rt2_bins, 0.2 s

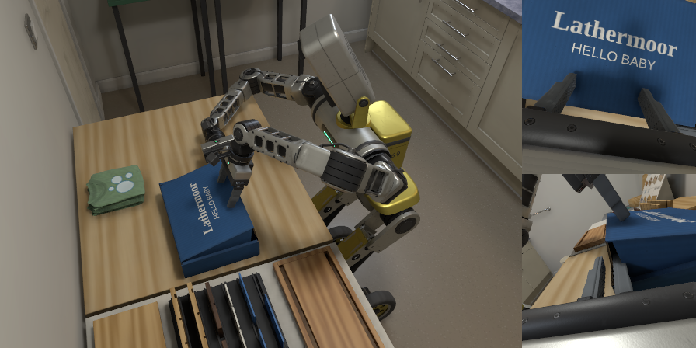R 420 -70 79, 0 100 0, 99 0 -10, 13. L 459 62 126, 35 0 -94, 0 -100 0, 90. Base. Camera 628 894 1052, -22 -66 -71, -94 33 -2

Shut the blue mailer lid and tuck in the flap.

0 128 126 128 128 128 128 225 128 128 128 128 128 128 46 128 128 128
